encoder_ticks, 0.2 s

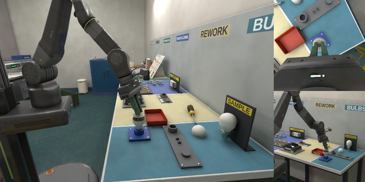R joints 31 41 97 -9 22 18, 478 -346 917, 27 -23 -93, -66 -75 0, 11. Torso joints 480. Camera 309 -865 1169, 29 91 -29, 95 -31 -2
2405,2512,3149,1944,2299,2251,11,480

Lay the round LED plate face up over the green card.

2405,2513,3149,1944,2298,2251,8,480
